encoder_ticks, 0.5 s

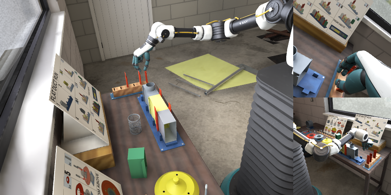R joints 16 61 85 64 -59 2, 504 -564 949, 10 9 -99, 99 -10 9, 14, tips 15 32 124, 24 62 125, 6 62 125, -10 40 66, -21 39 59. Torso joints 353. Base. Camera 809 524 1521, -23 -80 -56, -94 34 -10
2233,2738,3010,2779,1371,2067,14,15,32,124,24,62,125,6,62,125,-10,40,66,-21,39,59,353,0,0,2048

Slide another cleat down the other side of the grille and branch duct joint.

2401,2689,2774,2808,1316,1853,14,15,32,124,24,62,125,6,62,125,-10,40,66,-22,39,59,353,0,0,2048
